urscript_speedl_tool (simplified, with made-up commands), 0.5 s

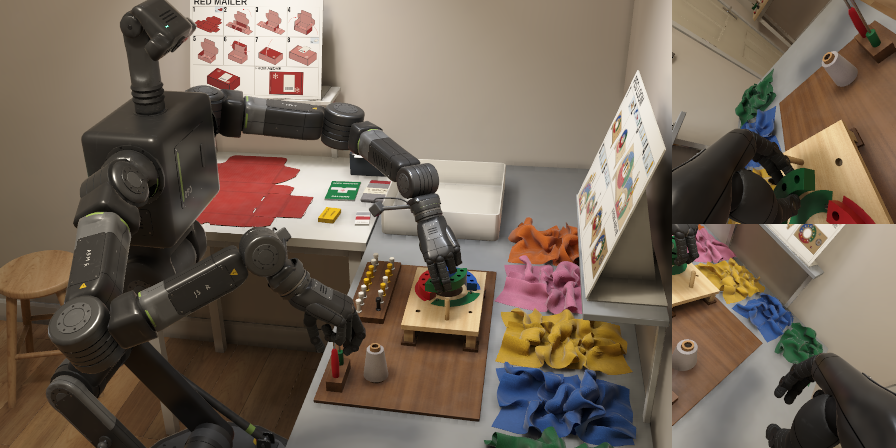R -43 829 1150, 0 100 0, 100 0 -5, 30, tips 15 24 124, 23 69 126, 6 69 125, -10 40 66, -21 39 59. L 181 917 1481, 25 97 2, -6 -1 100, 17, tips 15 -31 124, 23 -63 125, 6 -62 125, -10 -43 56, -22 -42 51. Base. Camera 1039, -2 46 89, 100 5 0

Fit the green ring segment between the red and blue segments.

right: speedl(in_tool([0.000, 0.000, 0.000, 0.00, 0.00, 0.00]), a=5)
right: rq_move(177)
right: set_thumb([0.000, 0.000, 0.000])
right: set_index([0.000, 0.000, 0.000])
right: set_middle([0.000, 0.000, 0.000])
right: set_ring([0.000, 0.000, 0.000])
right: set_little([0.000, 0.000, 0.000])
left: speedl(in_tool([-0.013, 0.013, 0.052, 0.08, 0.00, 0.27]), a=5)
left: rq_move(249)
left: set_thumb([0.000, 0.000, 0.000])
left: set_index([0.000, 0.000, 0.000])
left: set_middle([0.000, 0.000, 0.000])
left: set_ring([0.000, 0.000, 0.000])
left: set_little([0.000, 0.000, 0.000])
set_base([0.000, 0.000, 0.000])
